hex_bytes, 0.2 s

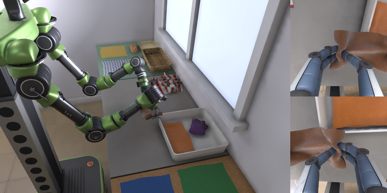R 47 843 950, 13 99 11, 26 7 -96, 2, tips 0 -13 145, 12 6 145, -12 7 147. L 6 842 1110, 17 99 -2, 24 -6 -97, 4, tips 0 14 146, 12 -7 147, -12 -7 148. Base. Camera 975, 0 60 80, 100 1 0

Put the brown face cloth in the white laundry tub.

955A037E87EC85C7F5FFF800800800800800800800800800959A058307F57E1823FFF800800800800800800800800800800800800
